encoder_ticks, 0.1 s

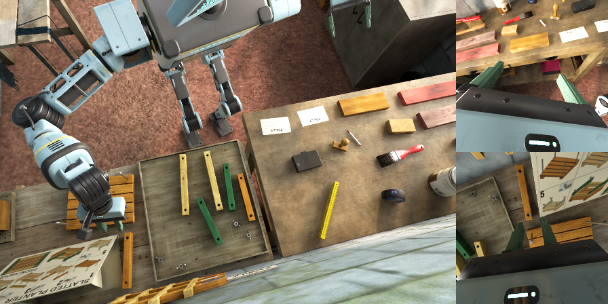R joints 97 73 -51 101 -114 91 41, 548 -510 141, 34 -20 -92, -33 -94 8, 33. L joints -6 29 91 137 97 -88 133, 255 520 183, 81 -11 -58, -39 -84 -39, 110. Torso joints 313. Base. Camera 730 -250 964, -28 17 -94, 44 90 3
3156,2883,1464,3196,755,3080,2509,33,1981,2377,3079,3607,3157,1042,3562,110,313,0,0,2048

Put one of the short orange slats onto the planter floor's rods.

3167,2793,1439,3097,687,3095,2495,33,1981,2377,3080,3607,3157,1042,3562,110,313,0,0,2048
